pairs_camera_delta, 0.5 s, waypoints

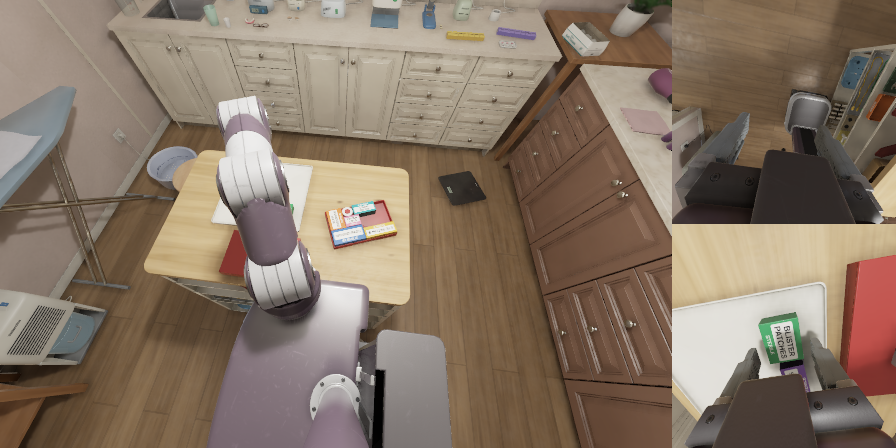R -210 -70 963, -1 47 89, -11 88 -46, 72. L -492 574 419, 0 47 88, 12 -87 47, 94. Base. Head -83 62. Camera 885, 0 -47 -88

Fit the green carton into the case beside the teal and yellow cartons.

R: position x=+1 y=+11 z=+24 rotation rx=+0.3 ry=+0.1 rz=-0.1 grip=-4 | L: position x=+0 y=+0 z=+0 | base forward=+0 left=+0 turn_left=+0.0
